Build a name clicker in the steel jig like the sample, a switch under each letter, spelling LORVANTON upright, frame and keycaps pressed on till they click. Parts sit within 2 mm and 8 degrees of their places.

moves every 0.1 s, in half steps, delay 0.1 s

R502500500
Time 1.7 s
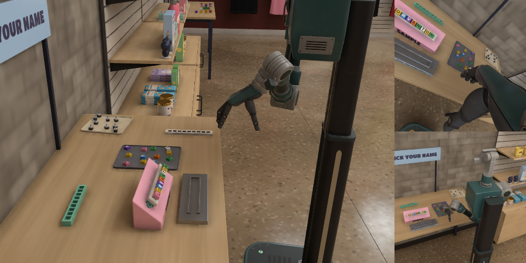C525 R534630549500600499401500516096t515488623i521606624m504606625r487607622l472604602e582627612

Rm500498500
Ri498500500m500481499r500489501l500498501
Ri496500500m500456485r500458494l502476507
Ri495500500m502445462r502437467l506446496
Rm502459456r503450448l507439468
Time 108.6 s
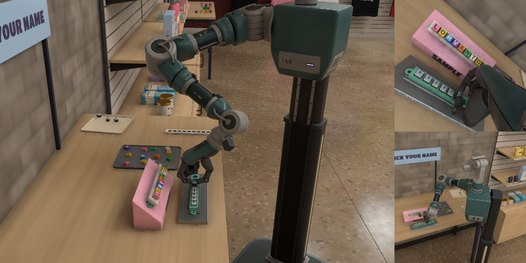C525 R501662510498600496400498499003t518533607i519558608m507545563r489543556l478542551e473580563

R502510500i500494497
R502510500
R504510502
hold
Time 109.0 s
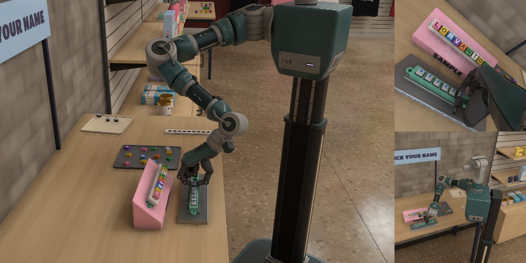C525 R501664510498600496400498499003t518533607i518558608m507545563r489543556l478542551e473581563

hold
R502500502
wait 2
Rt501503498i501497498
Rt500501500i500499500
Rt500499500i500501500
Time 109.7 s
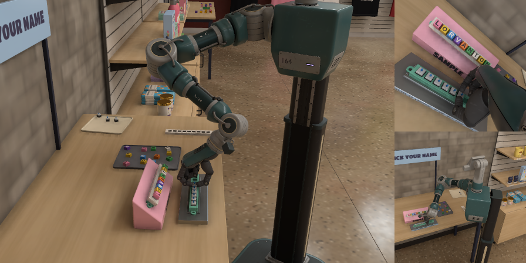C525 R501665510498600496400498499003t518533607i518558608m507545563r489543556l478542551e473581563

Rt500498500i500502500
Rt500497500i500503500
Rt500497500i500503500
Rt500497500i499505500m500499505r500500503l500499501
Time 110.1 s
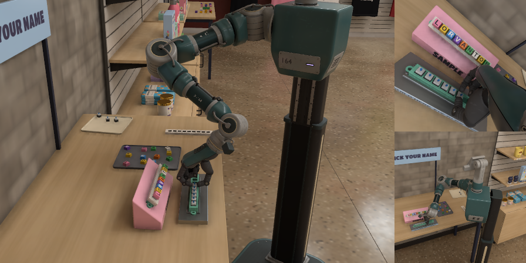C525 R501665510498600496400498499006t518531607i518560608m507545563r489543556l478542551e473581563

Rm500498507r500500504l501498506
Rt499500500m500498508r501497507l501499504
Rm499500506r500498504l500499503
Rm499501504r500499502l501498503
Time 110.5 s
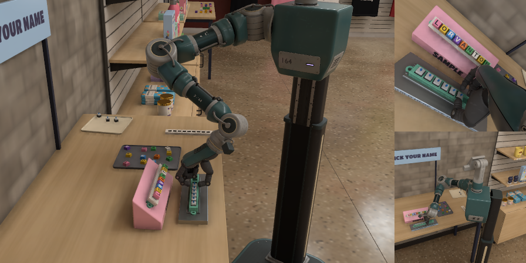C525 R501665510498600496400498499011t518528607i518564608m507543569r490542560l478540555e473581563

Rr500500502
R504496500m500500502
Rr500500502l500500501
R502478500r500500502l500501501
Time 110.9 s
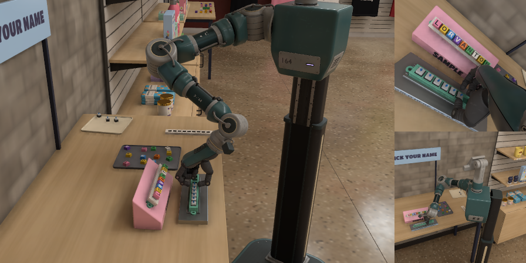C525 R501665510498600496400498499010t517529607i518565608m506544573r490541564l479538558e473581563

R502452500
R498434510500502502500l500501501e483460513
R493434530500504500500
R477446559500508500500
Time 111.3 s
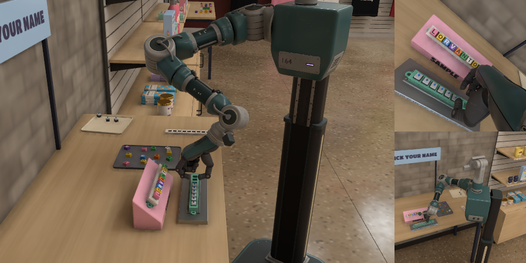C525 R501657510498600496400498500010t517529607i518565608m506543574r490541566l479539559e472577564

R461458592502510500500
R448470614502514500500e464470616
R444478623502516500500e469468633
R442486621500516500500e483472639
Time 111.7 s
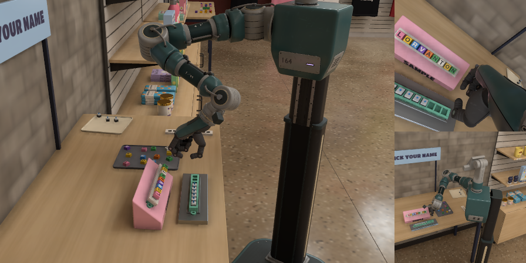C525 R493648526498600496400498506010t517529607i518565608m506543574r490541566l478539559e465571581

R440492619502516500500e495478650
R438496619502516498500e510476655
R436500619502516498500
R434502619500516500500
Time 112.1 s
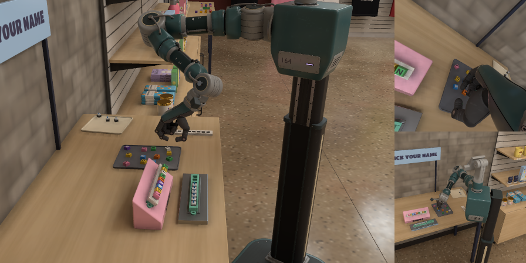C525 R480646550498600497402499517010t517529607i518565608m506543574r490541566l478539559e464566610

R432504617502516500500
R430504617502516500500
R428506615500516500500
R426508615500516500500e579484612
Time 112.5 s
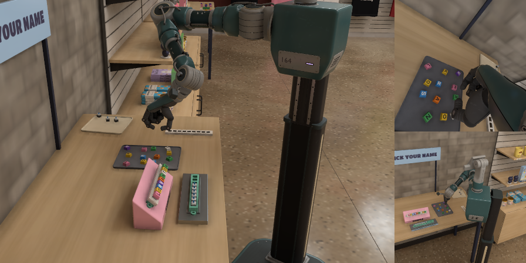C525 R466647574499600498404499528010t517529607i518565608m506543574r490541566l478539559e473562639

R424508612500516500500e574486590
R422508610500516500500e566490573
R423510608500516500500e555492557
R423514608502516500500
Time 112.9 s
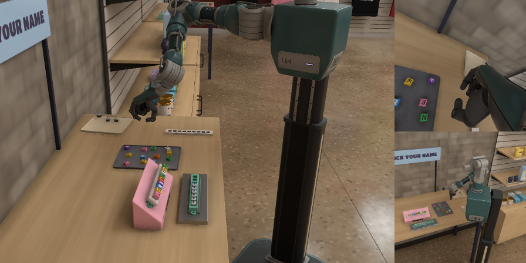C525 R450649596499600498408500538010t517529607i518565608m506543574r490541566l478539559e488559658

R419514606502516500500
R417514606500516500500
R415516604500516502500e510500508
R415518604502516502500e498506500
